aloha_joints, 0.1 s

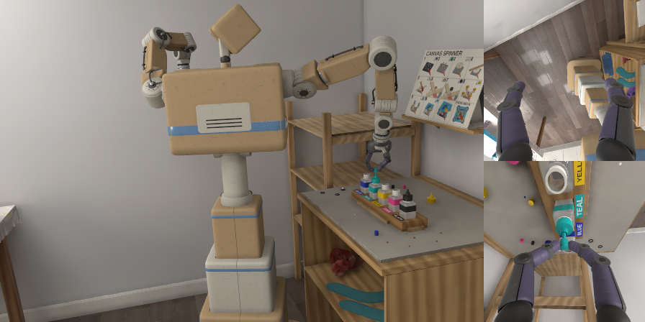R joints 41 120 -106 120 -4 2 -17, 146 -554 170, 40 7 -91, -16 99 0, 9, tips 0 -13 146, 0 12 147. L joints 138 13 -142 71 -72 55 -135, 454 280 450, 0 0 -100, 0 -100 0, 126, tips 0 75 146, 0 -74 147. Torso joints 627. Base. Camera -1634 -292 679, 96 15 -24, 14 -99 -8
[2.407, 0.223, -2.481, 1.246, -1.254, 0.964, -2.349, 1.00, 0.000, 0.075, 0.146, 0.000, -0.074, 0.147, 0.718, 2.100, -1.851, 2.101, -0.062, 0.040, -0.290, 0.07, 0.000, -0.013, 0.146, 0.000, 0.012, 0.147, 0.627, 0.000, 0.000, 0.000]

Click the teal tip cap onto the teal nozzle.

[2.407, 0.223, -2.481, 1.246, -1.254, 0.964, -2.349, 1.00, 0.000, 0.075, 0.146, 0.000, -0.074, 0.147, 0.719, 2.095, -1.855, 2.093, -0.059, 0.043, -0.290, 0.00, 0.000, -0.010, 0.144, 0.000, 0.006, 0.145, 0.627, 0.000, 0.000, 0.000]
